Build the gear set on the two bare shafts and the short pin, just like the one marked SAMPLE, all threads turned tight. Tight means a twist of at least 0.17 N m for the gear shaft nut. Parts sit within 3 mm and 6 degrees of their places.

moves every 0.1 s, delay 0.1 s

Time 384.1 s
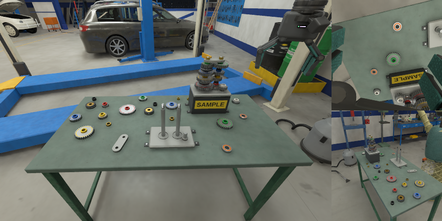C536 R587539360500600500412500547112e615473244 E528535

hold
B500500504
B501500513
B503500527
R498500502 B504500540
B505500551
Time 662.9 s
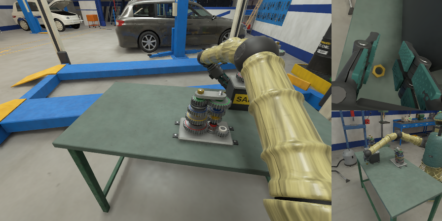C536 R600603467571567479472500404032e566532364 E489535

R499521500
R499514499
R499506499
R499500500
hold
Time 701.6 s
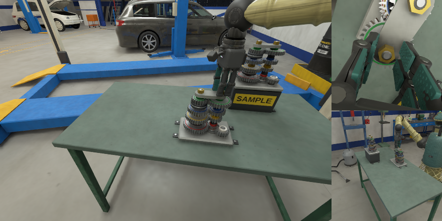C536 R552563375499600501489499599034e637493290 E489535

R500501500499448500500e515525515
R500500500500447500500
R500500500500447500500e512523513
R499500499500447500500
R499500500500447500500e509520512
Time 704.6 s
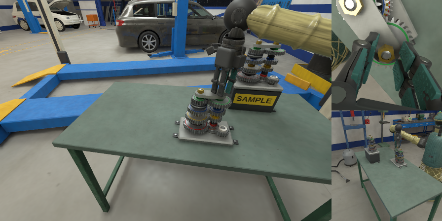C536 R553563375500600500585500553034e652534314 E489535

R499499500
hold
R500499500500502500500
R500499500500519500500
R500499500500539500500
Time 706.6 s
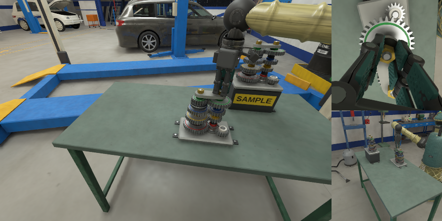C536 R552564375500600500433500425019e649518305 E489535

R500499500500551499500e495487493
R500499500500551499500
R500499500499550500500
R500499500499546500500e496489494
R500499500500542499500e501501501
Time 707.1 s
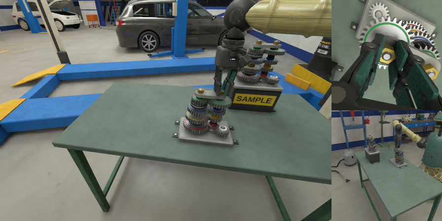C536 R552564375499600500401499510019e646511301 E489535

R500499500500535499500
R500499500500529500500e499496497
R500499500500523500500
R501499500500519500500e501502501
R500499500500516500500e504509505
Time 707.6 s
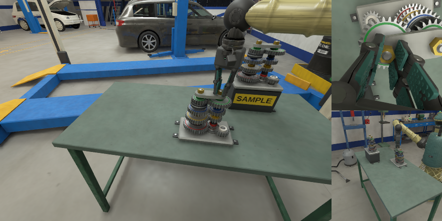C536 R552564375500600500420500560019e646509300 E489535

R500499500500513500500
R500499500500508500500
hold
hold
R500499500500502500521
hold
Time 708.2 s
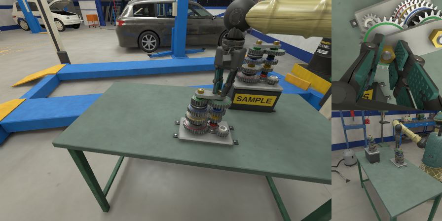C536 R552564375499600500429500570019e647511301 E489535

hold
hold
hold
R500500500
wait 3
R499493499500500500510
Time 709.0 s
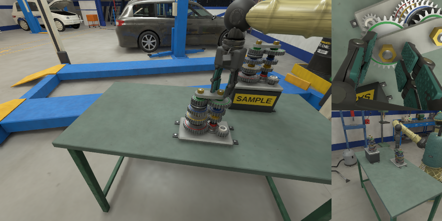C536 R553564375499600500430500572040e647511301 E489535

R499485499e498497499
R499473495e498494496
R499465490e497490492
R499461477e502492487
R499464465e509505489
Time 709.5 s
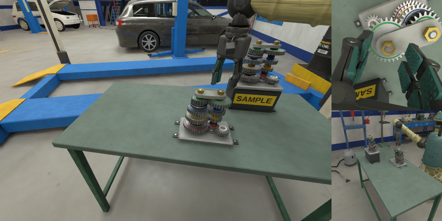C536 R552553373499600500430500572050e646508299 E489535

R500472460e512509489
R501481462e512511492
R500487471e509512499
R499492482e505508501
R499498492e502503501
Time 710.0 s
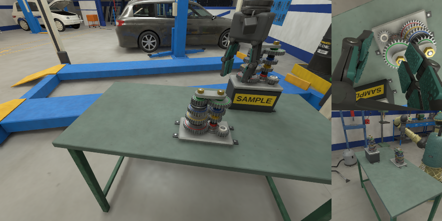C536 R553539355499600501430499572050e651513294 E489535

hold
hold
hold
hold
R500499500
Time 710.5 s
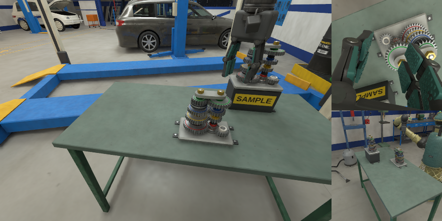C536 R552539353499600500430500572050e652513294 E489535

hold
hold
hold
hold
hold
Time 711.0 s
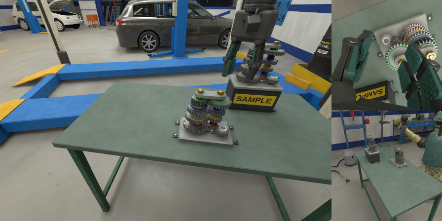C536 R553539353499600500430500572050e652513294 E489535

hold
hold
hold
hold
hold
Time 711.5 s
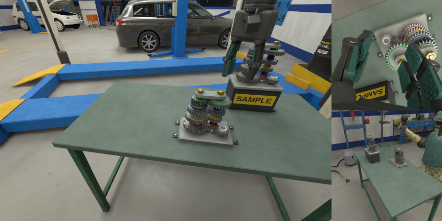C536 R553539353499600500430500572050e652513294 E489535

done
